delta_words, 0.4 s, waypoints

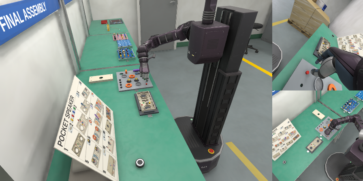R 44 575 981, 0 100 0, 6 0 -100, 10, tips 13 24 104, 13 55 106, 5 37 62, -8 34 56, -18 33 50. Base. Camera 624, -3 56 83, 100 5 0

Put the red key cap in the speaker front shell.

R left 1 down 12 away 11 tipaway 0 open 1t500499500i500500500m500500500r500500500l500500499 B500500500
